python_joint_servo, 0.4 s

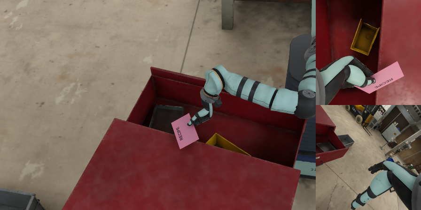R joints 163 47 -84 94 -108 116 -137, 405 21 486, 0 0 -100, 100 0 0, 81, tips 13 -10 103, 18 89 104, 3 90 105. L joints 67 104 -44 98 109 -93 -94, 550 555 249, 69 58 -42, 33 27 91, 0, tips 12 -31 105, 18 -40 105, 3 -43 105. Torso joints 126. Camera 329 1384 1471, 23 -58 -78, -97 -22 -12
right.servo_j([2.848, 0.826, -1.464, 1.641, -1.876, 2.023, -2.393])
right.gripper.move(0.081)
right.move_thumb(0.013, -0.010, 0.103)
right.move_index(0.018, 0.089, 0.104)
right.move_middle(0.003, 0.090, 0.105)
left.servo_j([1.173, 1.817, -0.760, 1.710, 1.907, -1.631, -1.636])
left.gripper.move(0.000)
left.move_thumb(0.012, -0.031, 0.105)
left.move_index(0.018, -0.040, 0.105)
left.move_middle(0.003, -0.043, 0.105)
torso.move(0.126)

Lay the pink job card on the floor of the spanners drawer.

left.servo_j([1.172, 1.839, -0.736, 1.820, 1.960, -1.614, -1.703])
left.move_thumb(0.014, -0.047, 0.099)
left.move_index(0.017, -0.035, 0.102)
left.move_middle(0.004, -0.040, 0.103)
